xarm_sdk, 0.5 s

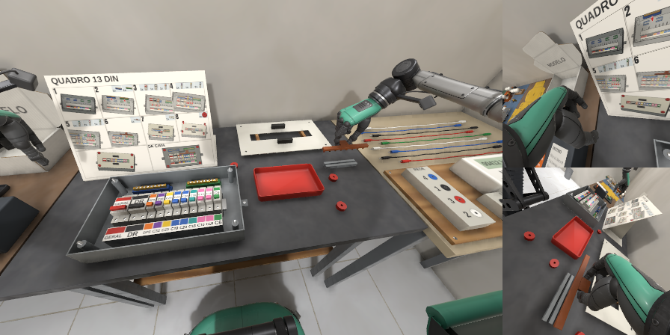R 537 -391 93, 0 -1 -100, 0 100 -1, 12, tips 15 28 124, 15 66 125, 7 44 63, -10 42 56, -22 41 52. L 525 437 150, 0 0 -100, -82 -58 0, 32, tips 15 -14 124, 15 -79 125, 6 -44 74, -10 -40 66, -21 -39 60. Base. Head -9 38. Camera 144 -14 427, 69 -12 -72, -15 -99 2
right.set_servo_cartesian([536.9, -390.9, 92.8, -179.7, -0.2, 179.9])
right.set_gripper_position(107)
right.move_thumb(14.5, 28.3, 124.2)
right.move_index(14.8, 66.4, 125.1)
right.move_middle(6.8, 44.3, 63.4)
right.move_ring(-9.7, 41.7, 56.3)
right.move_little(-21.7, 41.0, 51.6)
left.set_servo_cartesian([524.6, 436.9, 150.0, -180.0, -0.1, -54.8])
left.set_gripper_position(286)
left.move_thumb(15.2, -13.9, 124.5)
left.move_index(14.8, -78.9, 125.4)
left.move_middle(6.3, -43.6, 74.3)
left.move_ring(-9.6, -40.4, 65.8)
left.move_little(-21.5, -39.0, 59.5)
base.move(0.0, 0.0, 0.0)
head.move(-8.9, 38.1)

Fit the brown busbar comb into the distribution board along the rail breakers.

right.set_servo_cartesian([517.0, -256.4, 100.1, -179.9, -1.2, 180.0])
right.set_gripper_position(0)
right.move_thumb(16.6, 51.0, 117.3)
right.move_index(18.7, 44.5, 118.4)
right.move_middle(6.8, 44.8, 62.9)
right.move_ring(-10.2, 43.0, 55.8)
right.move_little(-21.6, 41.9, 50.7)
left.set_servo_cartesian([524.5, 437.3, 149.9, -180.0, -0.1, -54.8])
left.set_gripper_position(290)
left.move_thumb(15.2, -14.0, 124.5)
left.move_index(14.8, -79.1, 125.4)
left.move_middle(6.3, -43.6, 73.6)
left.move_little(-21.4, -39.1, 59.9)
head.move(-8.8, 38.0)
